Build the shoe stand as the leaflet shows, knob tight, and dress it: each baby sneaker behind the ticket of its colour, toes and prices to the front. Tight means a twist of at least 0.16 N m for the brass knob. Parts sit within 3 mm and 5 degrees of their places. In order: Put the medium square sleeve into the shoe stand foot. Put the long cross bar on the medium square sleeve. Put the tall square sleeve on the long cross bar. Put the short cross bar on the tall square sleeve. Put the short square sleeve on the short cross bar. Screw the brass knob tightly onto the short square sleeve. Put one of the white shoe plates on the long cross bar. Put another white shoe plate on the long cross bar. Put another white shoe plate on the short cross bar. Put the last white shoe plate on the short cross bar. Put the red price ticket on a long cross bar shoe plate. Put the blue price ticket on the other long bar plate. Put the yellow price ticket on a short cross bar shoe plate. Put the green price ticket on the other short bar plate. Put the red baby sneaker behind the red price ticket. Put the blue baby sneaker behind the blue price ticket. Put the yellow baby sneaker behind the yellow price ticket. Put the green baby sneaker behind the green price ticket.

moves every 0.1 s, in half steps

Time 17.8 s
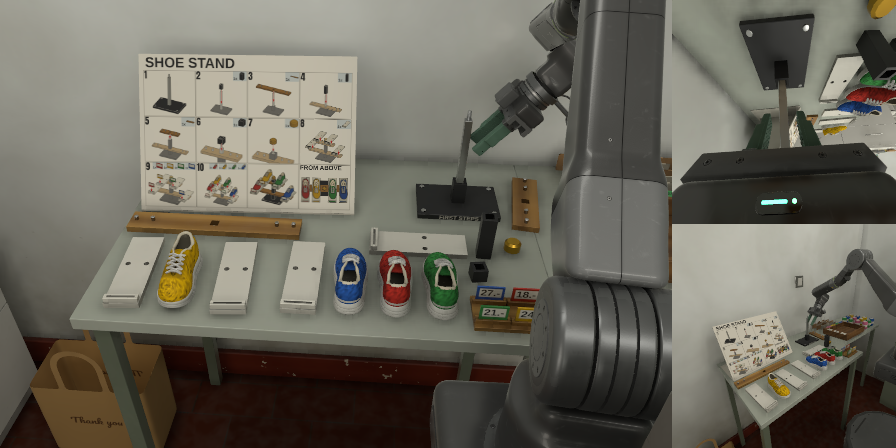C536 R569639499436577505493500400035e582539426

R499396499
R496396496
R488398495
R470408494500498500527
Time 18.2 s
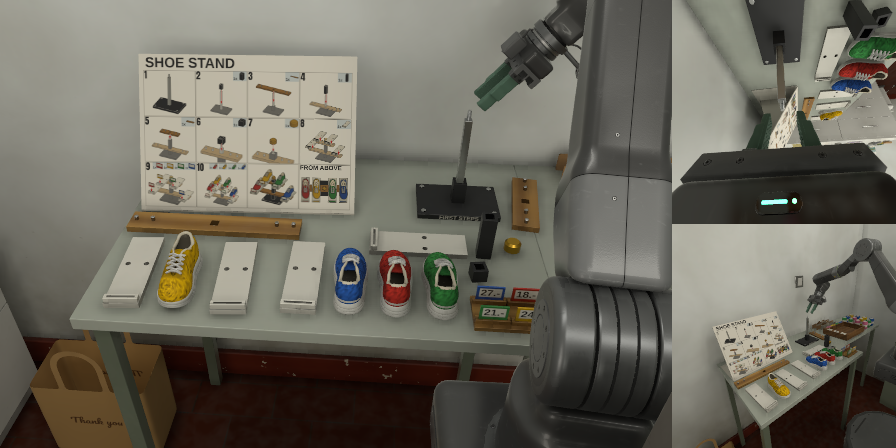C536 R568619499436577505493500400035e579529417

R442432489
R417464486
R406500484
R403526484
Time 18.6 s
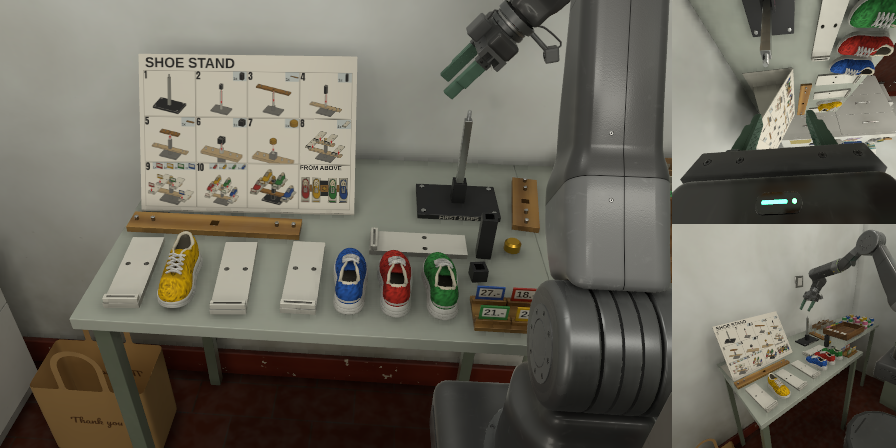C536 R550612496436577504493500400062e571523412

R405538485
R406540484
R407540482501502501500
R409540484
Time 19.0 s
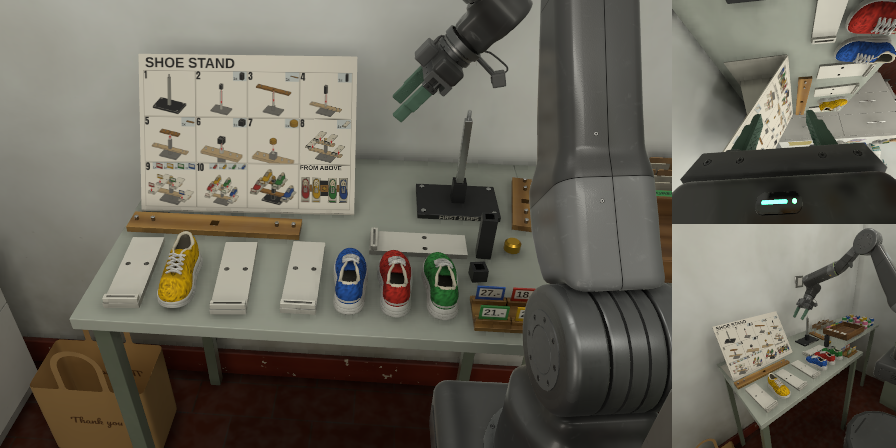C536 R529621492436577505493500400062e562523412

R409540484
R407542485
R409542484
R409540484
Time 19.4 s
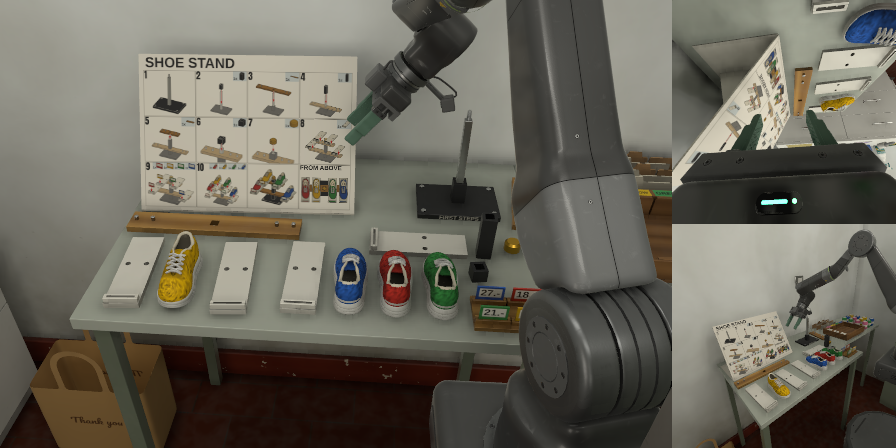C536 R508631489436577505493501400062e552525413

R407540482
R409540484
R409540484
R409540484
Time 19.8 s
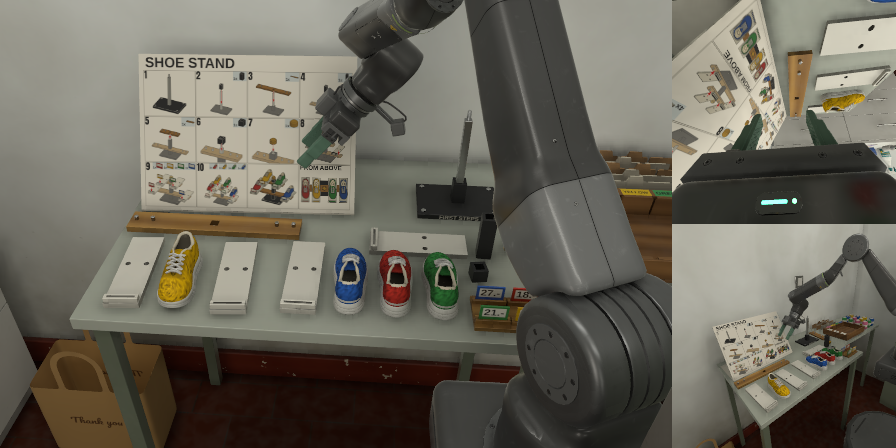C536 R487640486436577505493500400062e540530415

R407540485
R409540484
R409540484
R410538485
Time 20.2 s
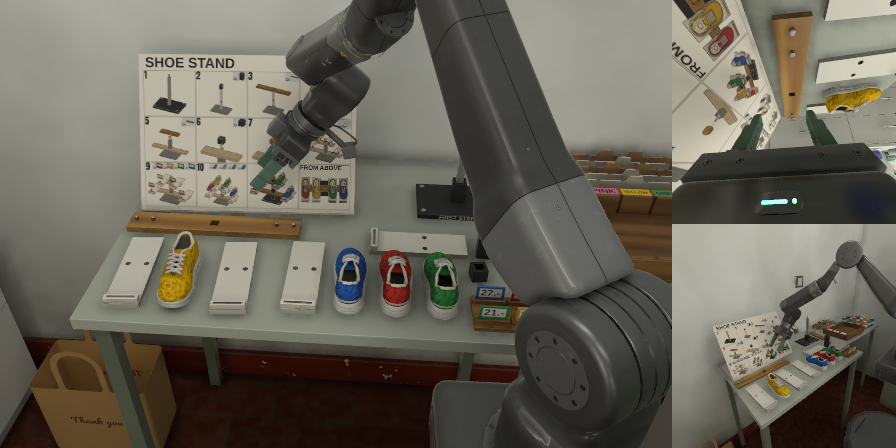C536 R467650483436577505493500400062e528536417

R410538485
R416538485
R429538486
R447534489
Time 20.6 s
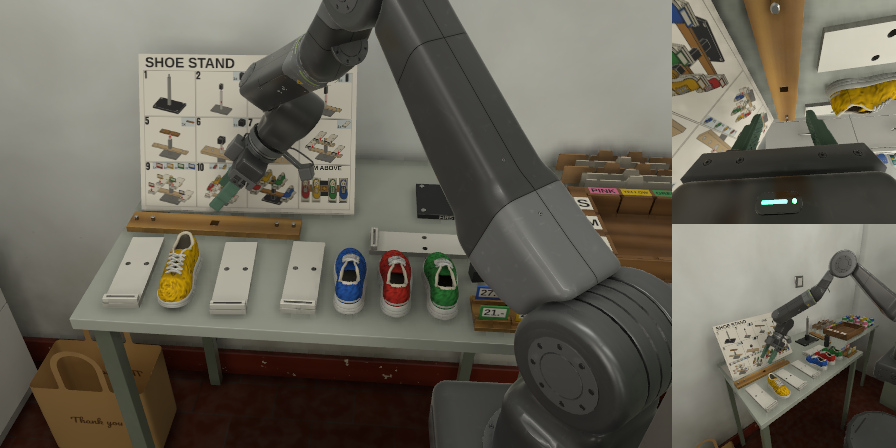C536 R449659480436577505493500400062e516545417

R473528494
R491518497
R501508499
hold
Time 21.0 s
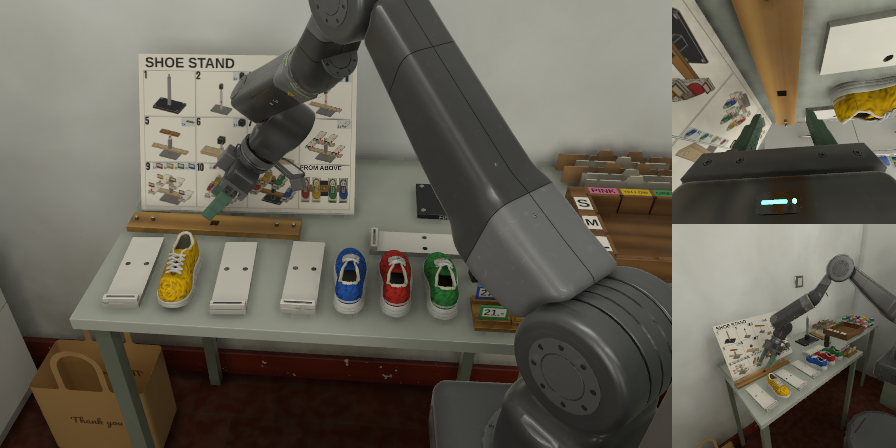C536 R447662479436576505493501400062e513549418

R503498497
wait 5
R503498500
hold
hold
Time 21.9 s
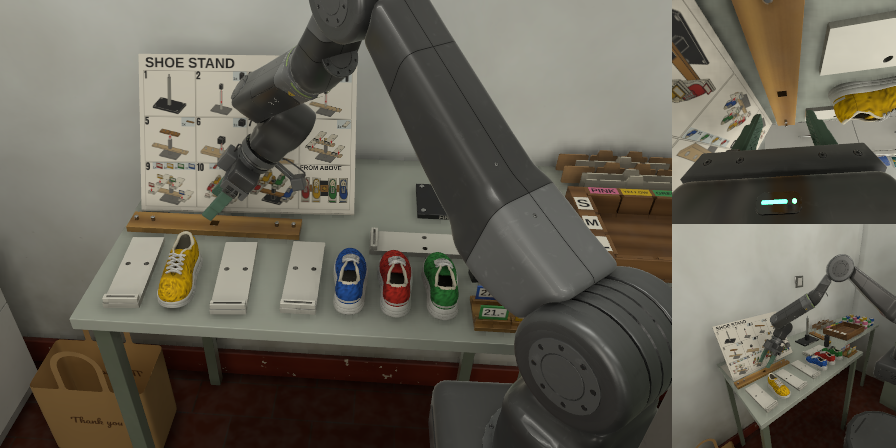C536 R447662480436576505493501400062e513549418

hold
R503512500500500500495
R503528500499502501500
R503540500
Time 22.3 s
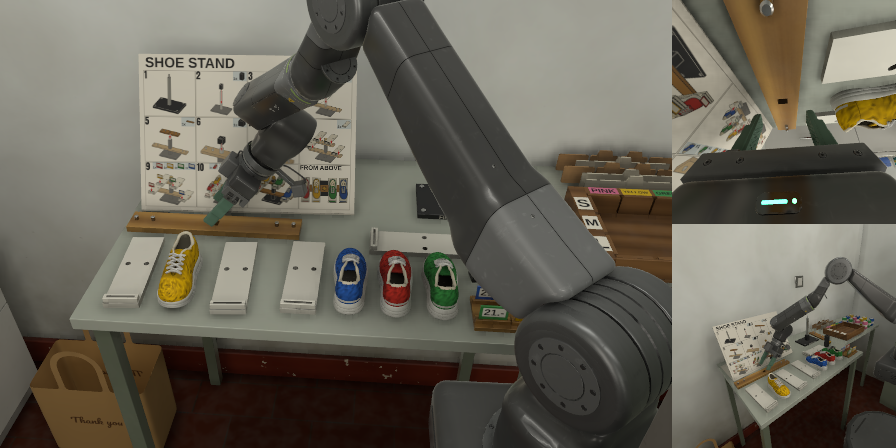C536 R447667480436576505492500400057e513551420

R503540500500500500500
R503532500
R501518499
R501508499
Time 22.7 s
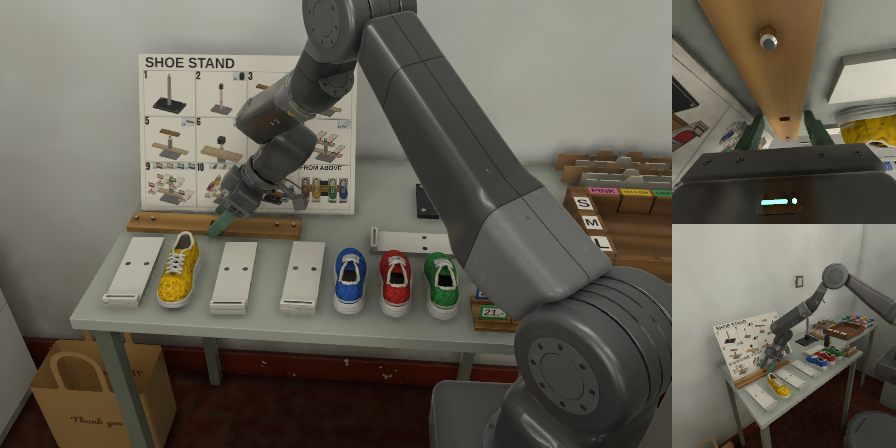C536 R447673480436576505492500400057e511556422

hold
hold
R501496499500500500480
hold
hold
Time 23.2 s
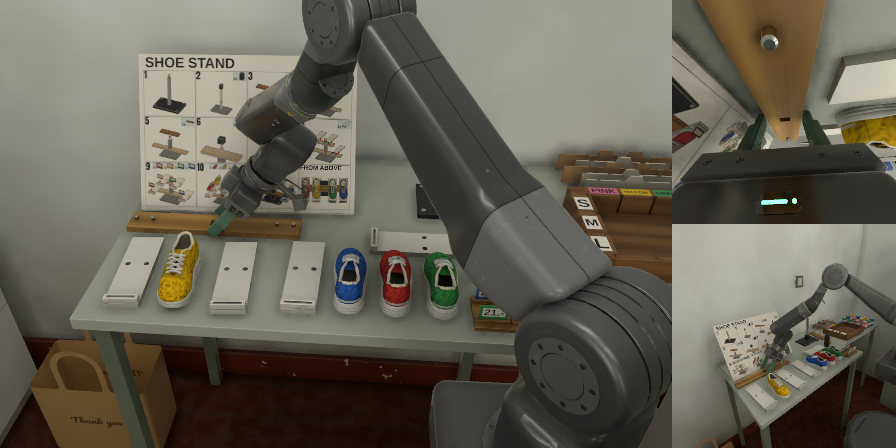C536 R447673480436576505492500400049e511556422

hold
hold
hold
R501480499
R507460498
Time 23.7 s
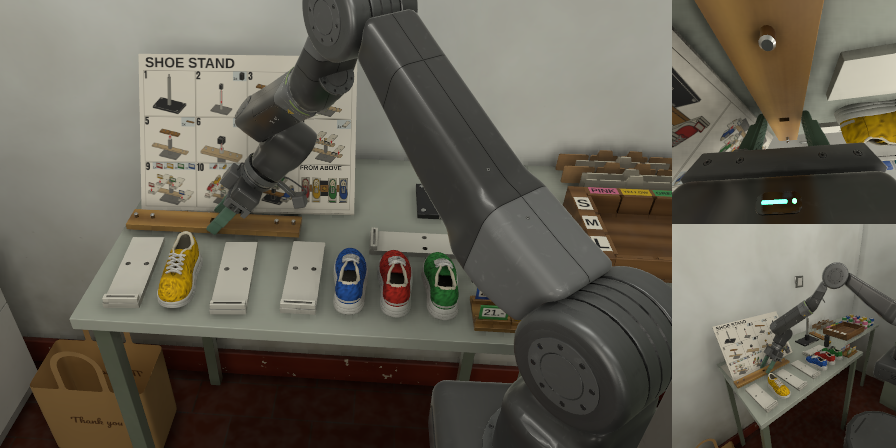C536 R447672480436576505492500400049e512555422

R531444499
R561438502
R585442502
R596452499
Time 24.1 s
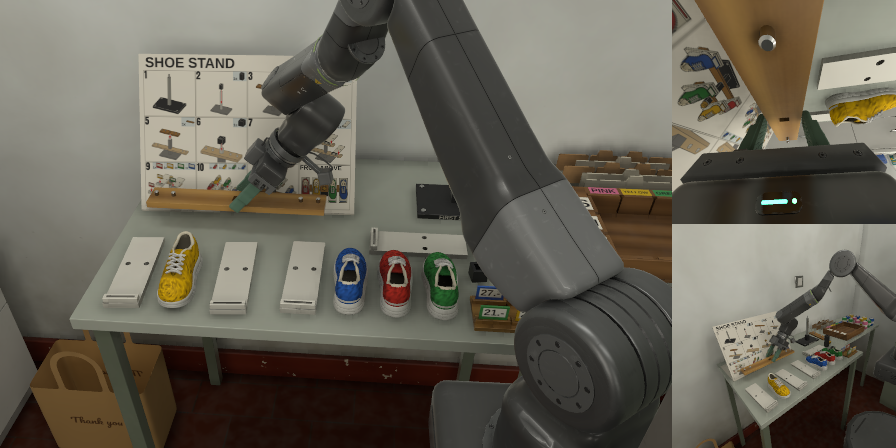C536 R462659481436576505492500400049e520544419

R600458500
R602458502
R602458502
R600458500
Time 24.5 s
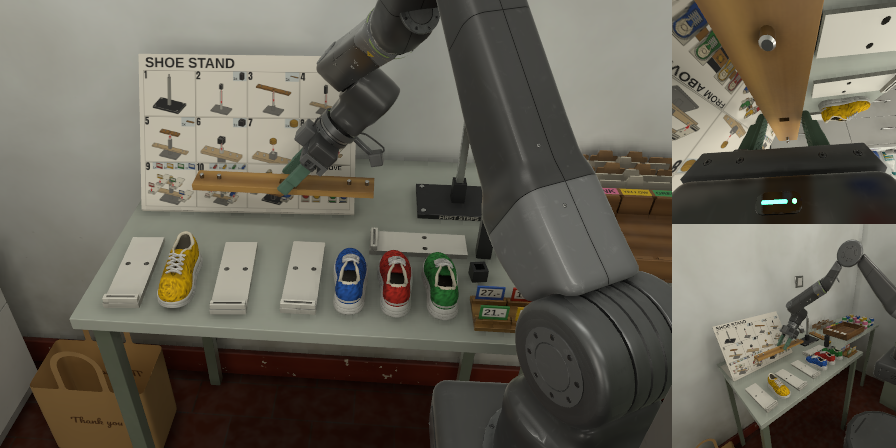C536 R484650481436576505492500400049e534535418

R600458500
R601458503
R601458503
R600458500
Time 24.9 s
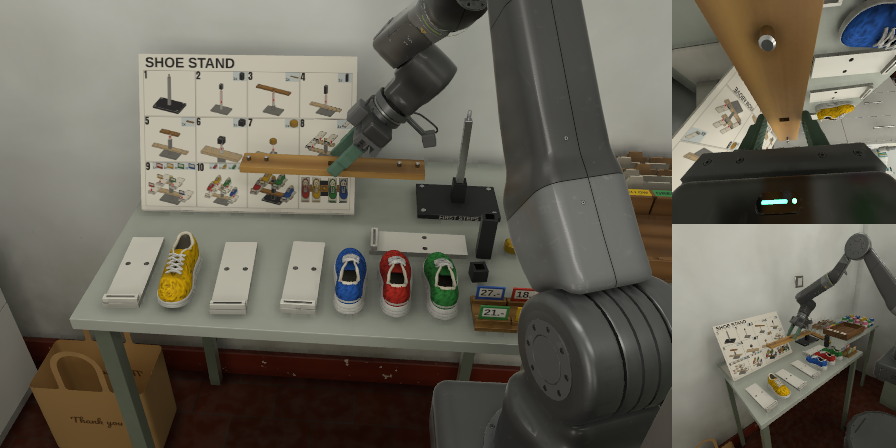C536 R506641482436576505492500400049e547528415

R600458500
R600458500
R600458500
R599458502
